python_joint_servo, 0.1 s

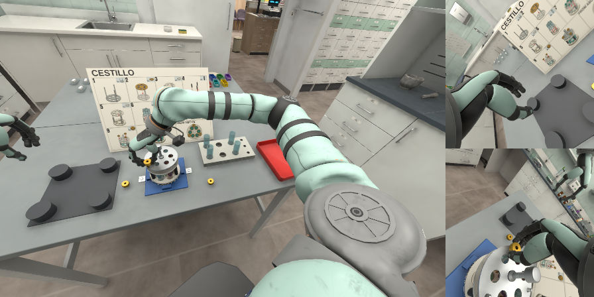R joints 77 59 -60 107 110 -67 11, 493 -81 115, 0 0 -100, 34 94 0, 15, tips 14 26 104, 20 53 105, 5 53 105. L joints 119 62 -103 98 103 -55 61, 587 134 202, 0 0 -100, -94 34 0, 29, tips 12 -19 104, 20 -61 105, 5 -61 105. Torso joints 221. Base. Camera 141 -52 496, 52 -47 -71, -60 -79 9
right.servo_j([1.352, 1.022, -1.051, 1.866, 1.911, -1.166, 0.186])
right.gripper.move(0.015)
right.move_thumb(0.014, 0.026, 0.104)
right.move_index(0.020, 0.053, 0.105)
right.move_middle(0.005, 0.053, 0.105)
left.servo_j([2.083, 1.088, -1.801, 1.710, 1.799, -0.963, 1.057])
left.gripper.move(0.029)
left.move_thumb(0.012, -0.019, 0.104)
left.move_index(0.020, -0.061, 0.105)
left.move_middle(0.005, -0.061, 0.105)
torso.move(0.221)
base.move(0.000, 0.000, 0.000)

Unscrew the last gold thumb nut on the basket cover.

right.servo_j([1.354, 1.021, -1.052, 1.866, 1.910, -1.165, 0.193])
right.gripper.move(0.000)
right.move_thumb(0.013, 0.034, 0.102)
right.move_index(0.020, 0.049, 0.104)
right.move_middle(0.005, 0.050, 0.104)
left.servo_j([2.082, 1.087, -1.801, 1.709, 1.800, -0.962, 1.056])
left.gripper.move(0.030)
left.move_thumb(0.012, -0.018, 0.104)
left.move_middle(0.005, -0.060, 0.105)
